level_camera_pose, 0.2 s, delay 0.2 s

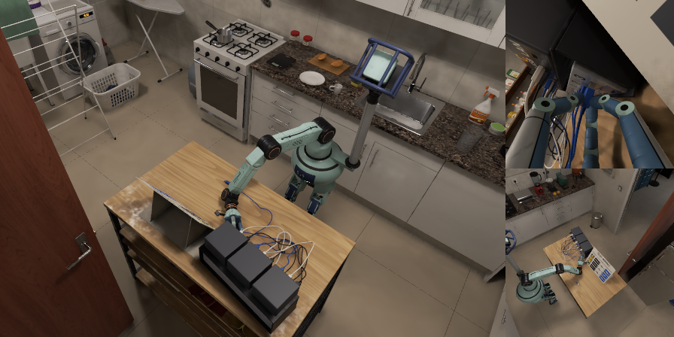R 6 1522 991, 14 2 -99, 5 100 3, 6, tips 0 -17 146, 5 5 145, -5 6 142. Base. Camera 1574, 4 72 69, 100 -6 0
R501881498514502401505600503006t500500500i500500500m500500500 B500500500

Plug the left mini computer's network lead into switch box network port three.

R500881496514502401505600503011t500524486i478483480m518486485
